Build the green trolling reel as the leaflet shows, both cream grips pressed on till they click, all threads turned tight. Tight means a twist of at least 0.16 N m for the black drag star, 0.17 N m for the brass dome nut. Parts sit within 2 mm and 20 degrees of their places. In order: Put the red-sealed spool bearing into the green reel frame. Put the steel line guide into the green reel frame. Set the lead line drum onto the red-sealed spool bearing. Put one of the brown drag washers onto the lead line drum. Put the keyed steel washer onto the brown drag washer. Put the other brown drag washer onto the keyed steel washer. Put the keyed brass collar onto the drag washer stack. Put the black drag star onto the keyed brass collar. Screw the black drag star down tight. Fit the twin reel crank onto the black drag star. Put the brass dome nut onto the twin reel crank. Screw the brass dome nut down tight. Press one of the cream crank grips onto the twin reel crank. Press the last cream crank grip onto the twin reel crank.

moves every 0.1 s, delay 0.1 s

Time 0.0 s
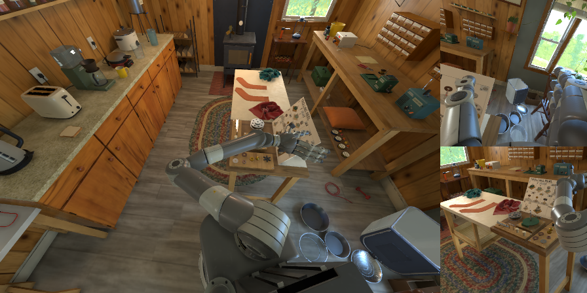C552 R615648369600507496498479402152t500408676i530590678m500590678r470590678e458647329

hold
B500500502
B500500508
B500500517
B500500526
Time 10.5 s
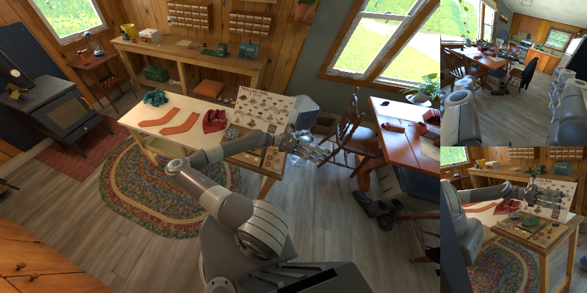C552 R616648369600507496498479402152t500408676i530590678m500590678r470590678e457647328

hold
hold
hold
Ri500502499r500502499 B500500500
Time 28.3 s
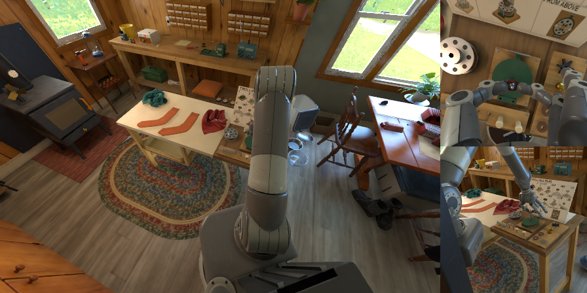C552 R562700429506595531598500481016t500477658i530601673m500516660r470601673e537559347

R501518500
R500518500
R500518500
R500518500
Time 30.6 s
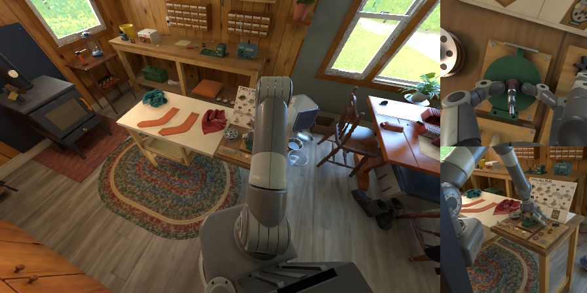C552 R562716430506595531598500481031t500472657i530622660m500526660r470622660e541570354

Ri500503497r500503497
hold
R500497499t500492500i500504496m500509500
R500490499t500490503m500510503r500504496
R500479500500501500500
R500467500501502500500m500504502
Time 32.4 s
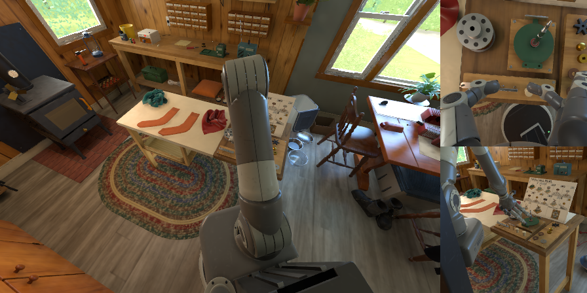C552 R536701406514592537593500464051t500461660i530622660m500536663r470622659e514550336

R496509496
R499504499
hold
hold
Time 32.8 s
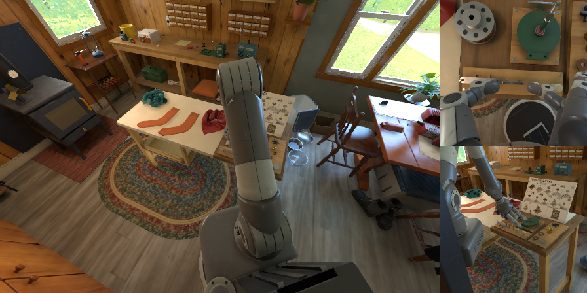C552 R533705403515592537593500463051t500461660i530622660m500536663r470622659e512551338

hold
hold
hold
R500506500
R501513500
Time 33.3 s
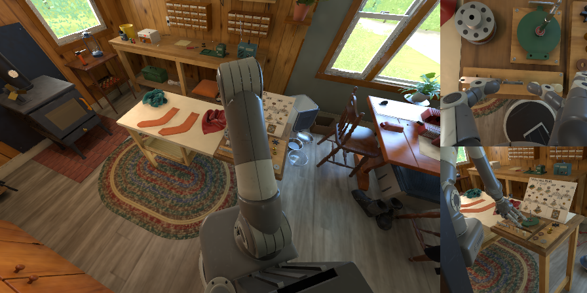C552 R533705403515592537593500463051t500461660i530622660m500536663r470622659e512551338

R501517500500500499500
R500517500
R499513500
R500508500
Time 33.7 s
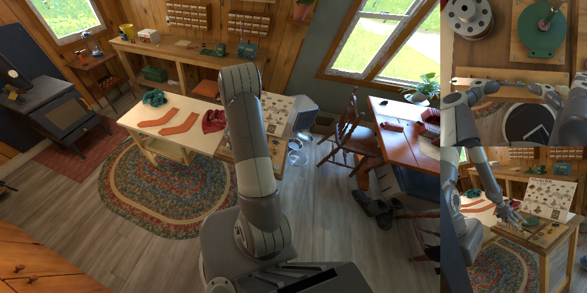C552 R533712403516592537593499463051t500461660i530622660m500536663r470622659e513556342

R500504499
hold
hold
hold
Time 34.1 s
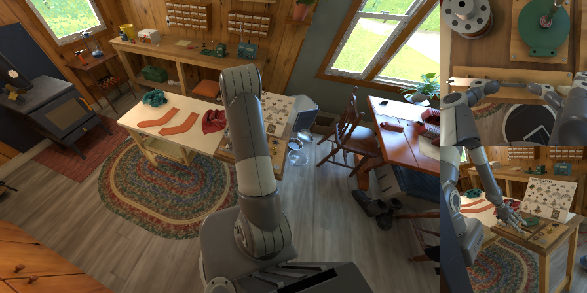C552 R533713403516592537593499463051t500461660i530622660m500536663r470622659e514557344

Rt500505497i500503497m500496497r500503498
Rt500506497
Rt500501499m500496498
Ri500503497m500500501r500501499
Rt500501500i500501499m500497500r500496503
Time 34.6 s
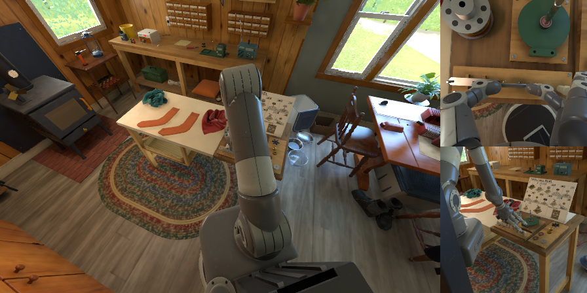C552 R533713403516592537593499463045t500465659i530621660m500533660r470624657e514557344

Ri500497502r500493506
Rt500504498i500496503m500495498r500492506
Rt500504498i500497503r500492506
Ri500499500r500492506
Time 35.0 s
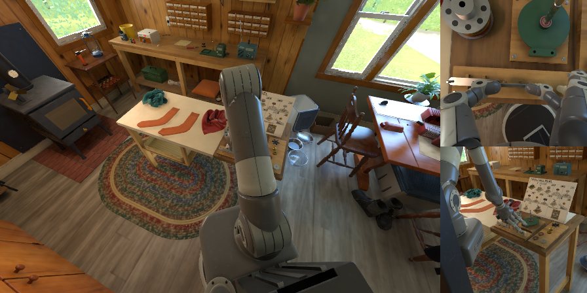C552 R533713403516592537593499463044t500464659i530615666m500532660r470618662e514557344

Rr500492505
Rt500504499i500497502r500492505
R501500500i500492505m500496499r500492505
R501496500r500492504
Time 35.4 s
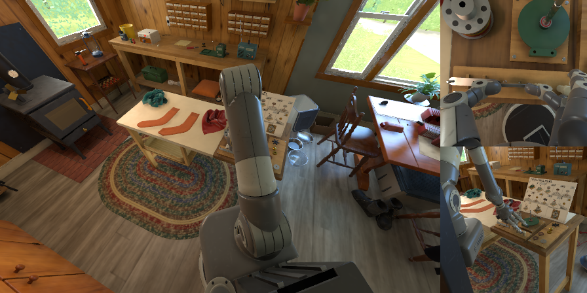C552 R533713403516592537593499463043t500465658i530613666m500531660r470608669e514557344

R500493500i500492505r500492504
R500490500t500505499i500492504m500493498r500492504
R500488501
R503486502i500495503r500496502
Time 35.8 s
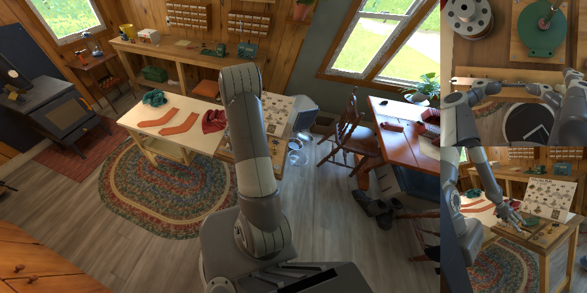C552 R533711403516592537593499463043t500465658i530603673m500532660r470599674e513555342

R508486504i500495502
R522484511
R536484518500501500500
R542487520
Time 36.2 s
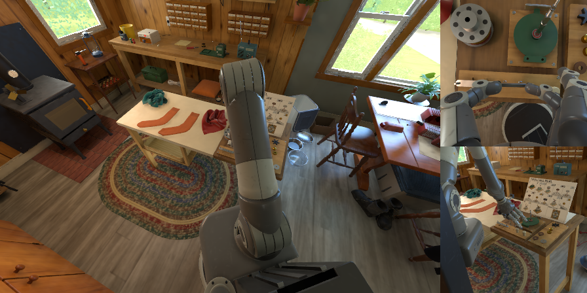C552 R540703407516591537593499463043t500466658i530595676m500532660r470595676e518551339

R539491519
R527498513
R515504507
R506504503
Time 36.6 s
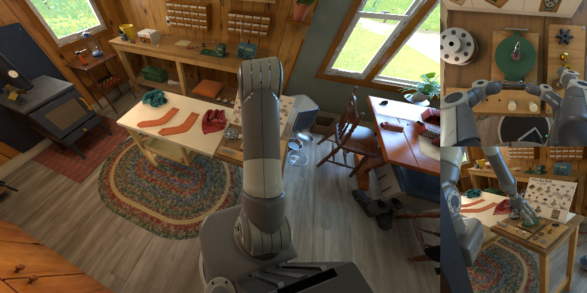C552 R553701413516592537592499462043t500466658i530595676m500532660r470595676e526552341

hold
hold
hold
hold
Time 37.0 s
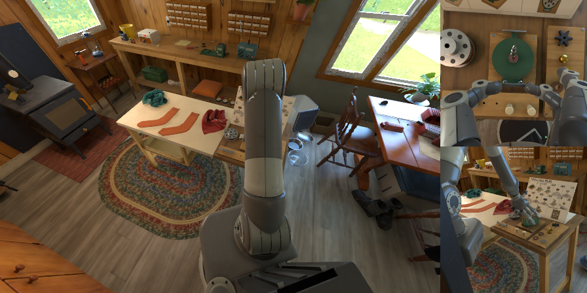C552 R555702414516592537592499462043t500466658i530595676m500532660r470595676e527553342

hold
hold
R499502500498501499500
R499504502
R498507502498501500500
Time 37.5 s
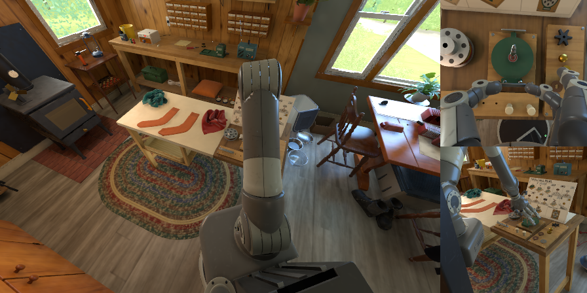C552 R555702414517592535592498461043t500466658i530595676m500532660r470595676e525553342

R501509500499501500500
R500509500
R499507500
hold
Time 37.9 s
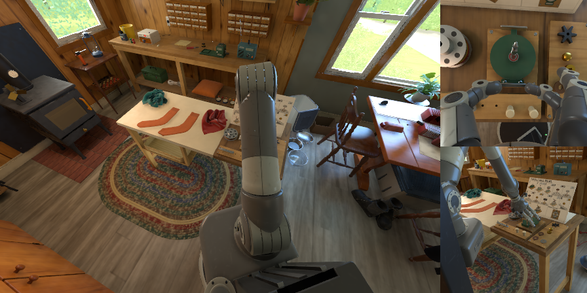C552 R555706414517592534592498460043t500466658i530595676m500532661r470595676e524556345

hold
R501501500t500504499m500495498
Rt500501500m500498500
Rt500499500m500501500
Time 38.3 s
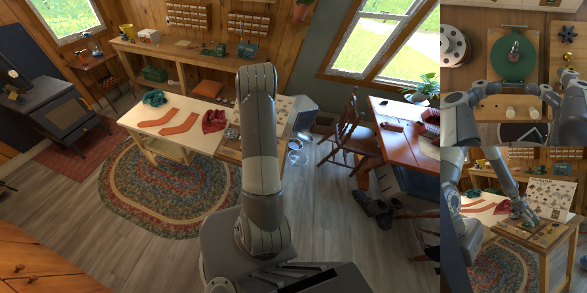C552 R555706414517592534592498461043t500465658i530595676m500532660r470595676e524557345

Rt500498500m500502500
Rt500496500m500504501
Rt500496501m500505503
Rt500496502m500503502
Rt500498502i500510495r500510495
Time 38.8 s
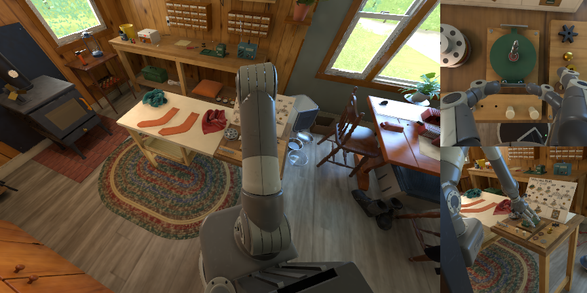C552 R555707414517592534592498460049t500462659i530595676m500535662r470595676e525557345

Rt500500501i500517491r500516491
Ri500517490r500517490
Ri500516489r500515490
Ri500513491r500512492
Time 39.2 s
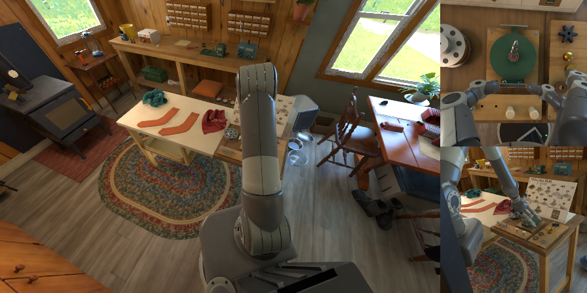C552 R555707414517592534592498460052t500461661i530609668m500536663r470609668e525557345

Ri500509493r500509493
R500499500i500506495r500507495
R500493500
R499484500500498500500i500503497
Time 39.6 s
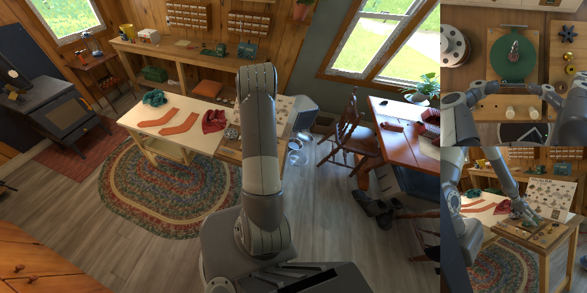C552 R555707414517592534592498460051t500462660i530621661m500536663r470622659e524557345

R497472503500494500500i500505496
R493463508501490500500
R485463517501487500500e508481482
R478470526501485500500e509489489
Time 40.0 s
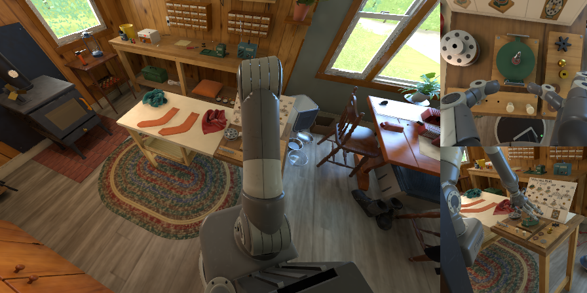C552 R553695416514592537595498468051t500462660i530622659m500536663r470624657e525550339

R474480534501485500500e506499499
R470489537501485501500e505506507
R469495537502485501500e505511512
R469500537502486501500
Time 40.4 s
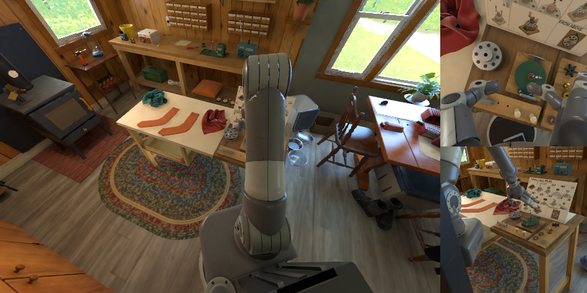C552 R542686430506591540600498491051t500462660i530623658m500536663r470624657e527548337

R469507537502486501500
R471516535502485501500
R476527530502485501500
R481535524502487501500
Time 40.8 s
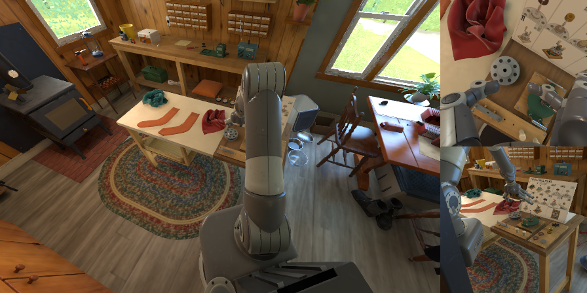C552 R527690448494590542599499516051t500462660i530623658m500536663r470624657e531561349

R488539515502489501500
R494539508502492501500
R498530503502495501500
R500518500501497501500
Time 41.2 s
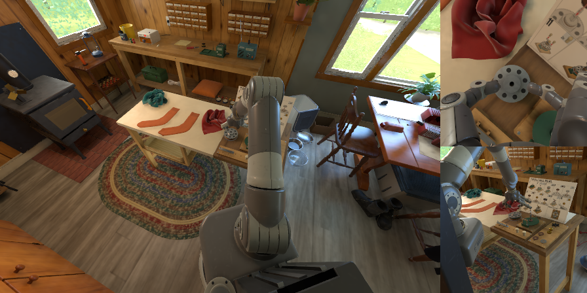C552 R522705453488590542595499530051t500462660i530623658m500536663r470624657e535572356

R501508499501499501500
R500503499
R500501499
hold
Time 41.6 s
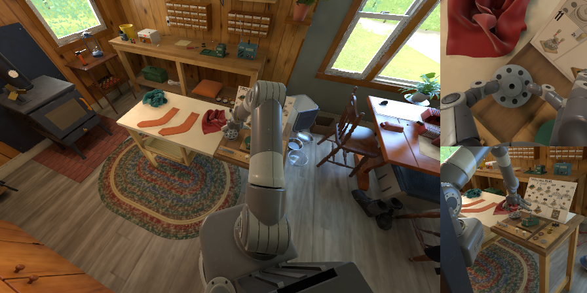C552 R522710454486589543595499533051t500462660i530623658m500536663r470624657e538575357

hold
hold
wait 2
R500506500t500501500i500501499m500498500
R500513499t500503499i500499501m500495499r500497503
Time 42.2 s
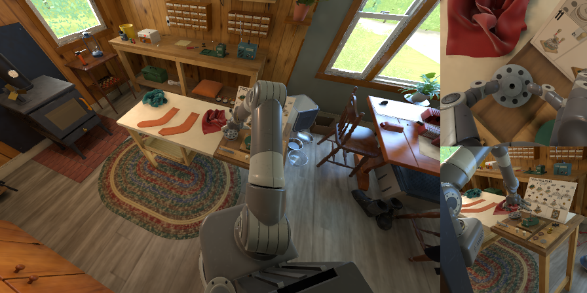C552 R522710454486589543595499533051t500462660i530623658m500536663r470624657e539575357

R500517499500500501500t500501500i500501499m500499500r500500499
R501517500t500503499i500500499m500497499r500499501
R501513500t500503499i500495504m500496498r500494505
R499508500t500503499i500492506r500492506
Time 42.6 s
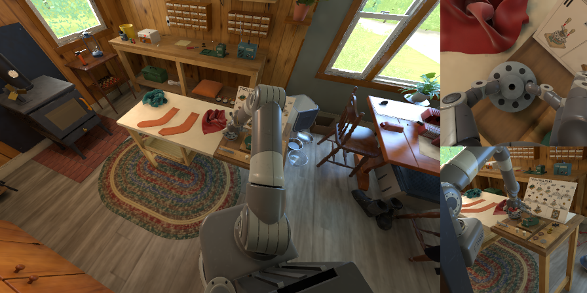C552 R522717453485589543595500533046t500464659i530620661m500533662r470624658e540580359

R500504500t500505498i500493505m500495497r500492506
Rt500499500i500511490m500504499r500506494
Rt500498500r500508493
Rm500505500r500509493
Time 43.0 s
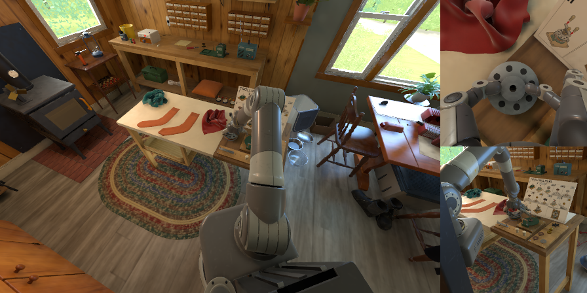C552 R522718454485589543595500532044t500465658i530613666m500532660r470619661e540582360

Rt500501500i500509493m500496500r500504497
Rt500499500m500495500
Rr500499501
Rm500495500
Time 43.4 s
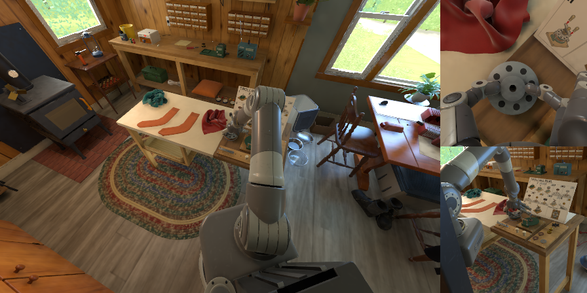C552 R522718454485589543595500532043t500464658i530623658m500531660r470625656e540582360

Rt500502500i500499501m500496499r500498502
Rt500506499i500493506m500491497r500494505
Rt500510497m500487494r500493506
Ri500492506r500492506
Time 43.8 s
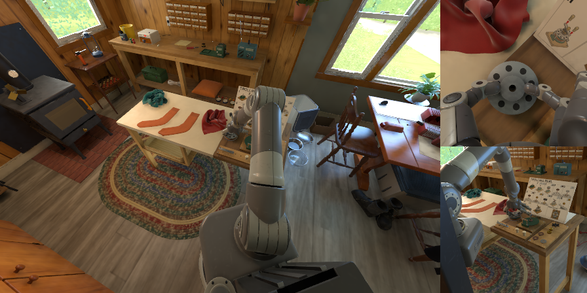C552 R522718454485589543595500532041t500465658i530621660m500529660r470621660e540582360

Rt500510497i500492506m500485494r500492506
Ri500492506m500486495r500492506
Rt500508498i500492505m500488496r500492506
Rt500509497i500492505m500485494r500492505
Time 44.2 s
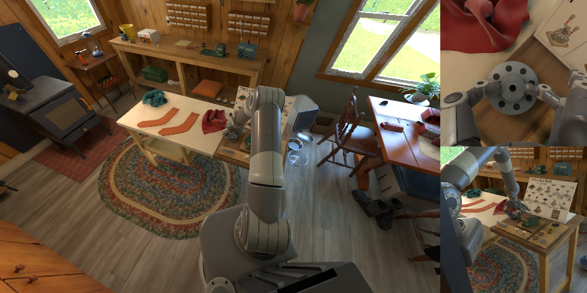C552 R522718453486589543595500532039t500466657i530611668m500529660r470616664e540582360

R499496500i500492505r500492505
R499491500i500492505r500492505
R501481500500502501500t500510497i500493504r500492505
R504471499500504500500i500496502r500492505
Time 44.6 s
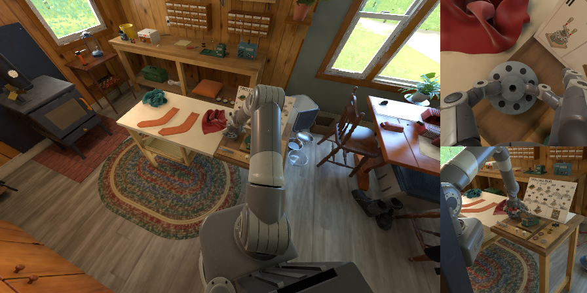C553 R522715453486589543595500531039t500466658i530600674m500529660r470607670e539578359

R509459494500507500500r500492505
R516453489499510500500i500498500r500493504
R526455485499511500500
R532461482500512500500i500497501
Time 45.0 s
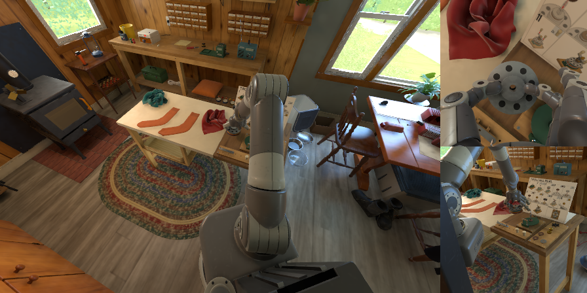C552 R527698450491589544598500521039t500466658i530597675m500529660r470599675e536567353

R538467479500512500500
R540471477499512500500
R543475476499512500500
R542479476499512500500
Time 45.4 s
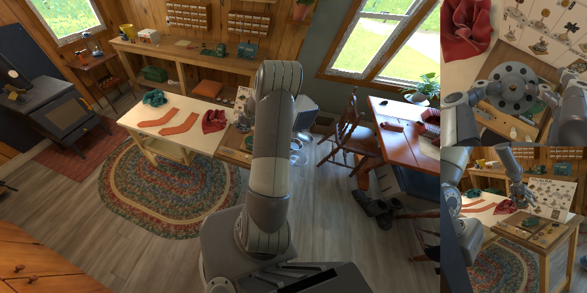C552 R544685441499589545600500502039t500466658i530595676m500529660r470598676e537553342

R541486477499513500500
R537494479499512499500
R524504486500508499500
R511510494500505500500
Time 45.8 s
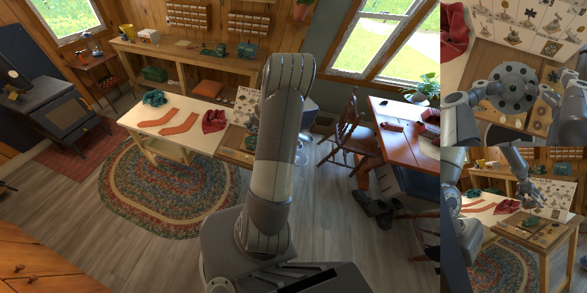C552 R561680431507589545599500485039t500466658i530595676m500529660r470598676e538547335

R504508499
R500502500
hold
hold
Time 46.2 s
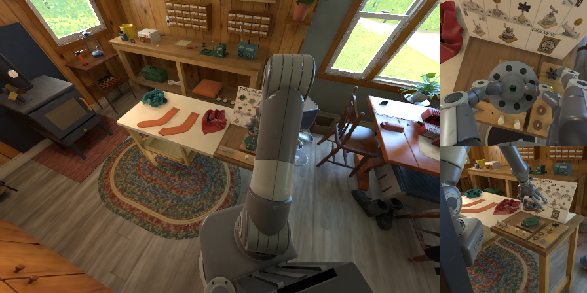C552 R562683430508589544598500482039t500466658i530595676m500529660r470597676e539548336

hold
hold
hold
R499502500
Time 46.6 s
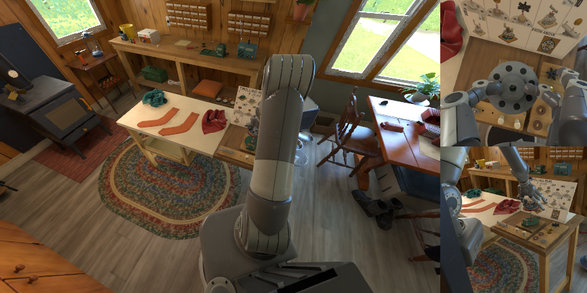C552 R562683430508589544598500482039t500466658i530595676m500529660r470597676e539548336

R498506501499500500500
R498511501
R499515500
R501517499
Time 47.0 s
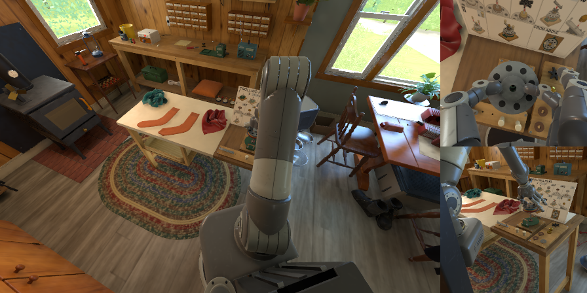C552 R561687431508590543598500482039t500466658i530595676m500529660r470597676e539550338

R501518499
R500518500
R499518499
R500518499
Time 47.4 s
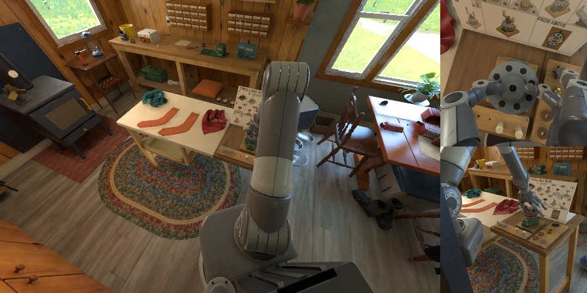C552 R562696431508590543598500482039t500466658i530595676m500529660r470597676e541554342

R500518499
R500518500
R500517500
R500512500
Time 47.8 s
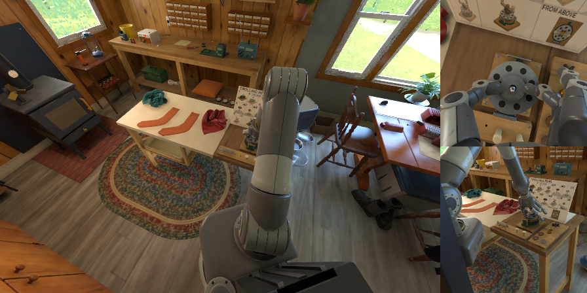C552 R562705431508590543598500482039t500466658i530595676m500529660r470597676e545561347

R500506500
R500502500
hold
hold
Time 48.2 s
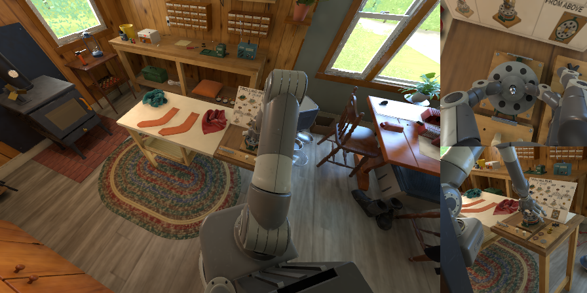C552 R562707431508590543598500482039t500466658i530595676m500529660r470597676e546562348

hold
R500500500t500507498m500488496r500499500
Rt500502499m500496499
Rt500499500m500501500r500501500
